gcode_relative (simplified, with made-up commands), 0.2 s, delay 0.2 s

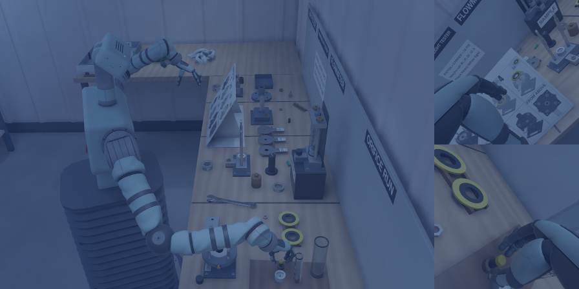R 476 -551 46, 0 0 -100, 100 -8 0, 28, tips 13 19 105, 20 60 106, 5 60 105. L 399 346 308, 0 0 -100, -94 34 0, 81, tips 13 10 103, 18 -89 104, 3 -90 105. Base. Camera 51 -1377 1148, 22 80 -56, 96 -29 -4

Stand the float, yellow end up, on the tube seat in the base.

T1 G91 G1 X0.0 Y0.0 Z0.0 A0.0 B0.0 C0.0 S13.0
T1 M100 (thumb) 0.1 2.4 0.0
T1 M100 (index) 0.0 -4.6 0.1
T1 M100 (middle) 0.0 -3.2 0.0
